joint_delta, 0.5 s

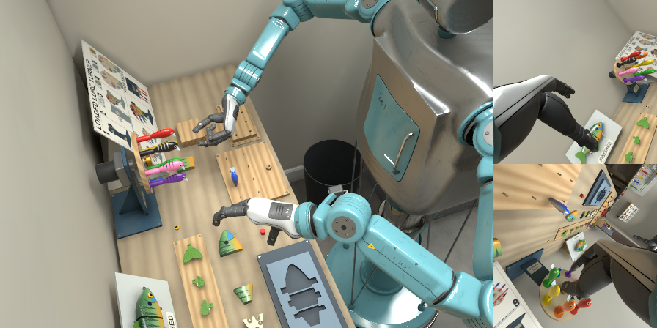R joints 44 64 -69 103 -136 0 109, 547 -256 178, 97 1 -23, -6 98 -21, 16, tips 16 24 124, 15 69 126, 7 42 71. L joints 58 58 -46 119 51 -48 29, 535 186 362, 45 -25 -86, -74 43 -51, 96, tips 15 12 123, 21 -106 124, 4 -106 125. Torso joints 429. Base. Camera 622 674 1182, -13 -61 -78, -95 30 -8

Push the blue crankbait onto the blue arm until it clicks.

R864481180534838752274501t500500500i500500500m500501503 L499500500499500501500500 B500500500
